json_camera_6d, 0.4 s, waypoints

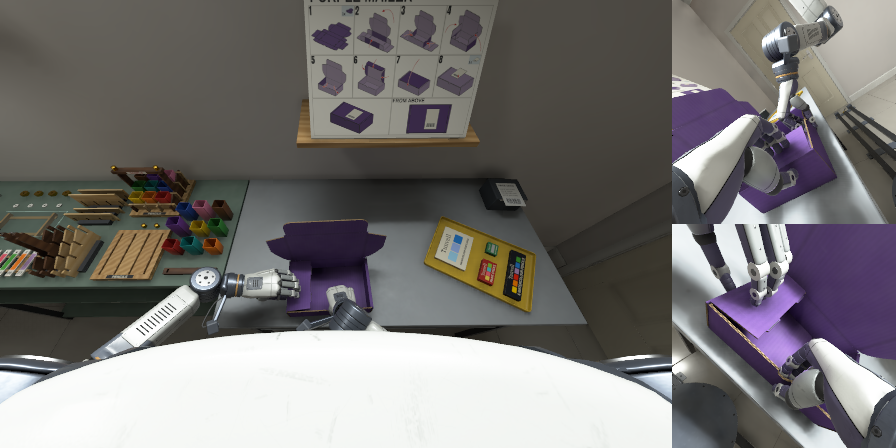R 0 265 687, 3 67 74, -21 -72 66, 0, tips 17 36 125, 22 49 124, 4 47 121, -12 44 120, -28 49 109. L -139 213 665, 51 42 75, -85 34 39, 33, tips 15 -23 124, 21 -73 126, 4 -70 124, -13 -72 121, -28 -73 109. Base. Head 0 57. Camera 1548, 0 -54 -84
{"right": {"position": [0.000, 0.265, 0.687], "rotation": [-0.976, 0.181, -0.118, -0.213, -0.720, 0.661], "gripper": 0.000, "thumb": [0.017, 0.036, 0.125], "index": [0.022, 0.049, 0.124], "middle": [0.004, 0.047, 0.121], "ring": [-0.012, 0.044, 0.120], "little": [-0.028, 0.049, 0.109]}, "left": {"position": [-0.139, 0.213, 0.665], "rotation": [0.090, 0.839, -0.537, -0.853, 0.343, 0.393], "gripper": 0.033, "thumb": [0.015, -0.023, 0.124], "index": [0.021, -0.073, 0.126], "middle": [0.004, -0.070, 0.124], "ring": [-0.013, -0.072, 0.121], "little": [-0.028, -0.073, 0.109]}, "base": [0.000, 0.000, 0.000], "head": [-0.001, 1.000]}

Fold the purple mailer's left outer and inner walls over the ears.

{"right": {"position": [0.000, 0.269, 0.695], "rotation": [-0.976, 0.185, -0.116, -0.215, -0.715, 0.665], "gripper": 0.000, "thumb": [0.019, 0.071, 0.108], "index": [0.019, 0.033, 0.117], "middle": [0.004, 0.046, 0.120], "ring": [-0.012, 0.043, 0.120], "little": [-0.028, 0.050, 0.109]}, "left": {"position": [-0.139, 0.213, 0.670], "rotation": [0.086, 0.838, -0.540, -0.883, 0.315, 0.347], "gripper": 0.033, "thumb": [0.015, -0.023, 0.124], "index": [0.021, -0.071, 0.125], "middle": [0.004, -0.072, 0.126], "ring": [-0.013, -0.072, 0.121], "little": [-0.028, -0.073, 0.109]}, "base": [0.000, 0.000, 0.000], "head": [-0.002, 1.000]}
